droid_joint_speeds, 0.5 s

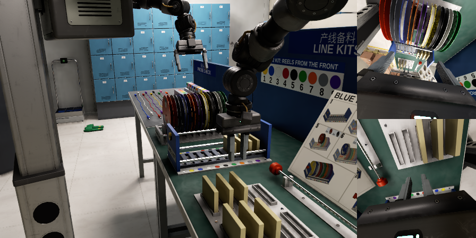R joints 74 37 -121 112 -56 -26 85, 378 -261 95, 1 0 -100, -97 24 -1, 25. L joints 92 42 -107 95 -55 24 42, 523 215 293, -12 -48 -87, 97 -24 0, 110. Torso joints 924. Base. Camera -99 -819 413, 45 85 -28, 88 -47 -3

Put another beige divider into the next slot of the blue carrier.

[-0.09, 0.35, -0.06, 0.14, 0.14, -0.14, -0.28, 0.77, 0.00, 0.00, 0.00, -0.01, 0.00, 0.01, -0.01, 0.00, 0.000, 0.000, 0.000, 0.000]
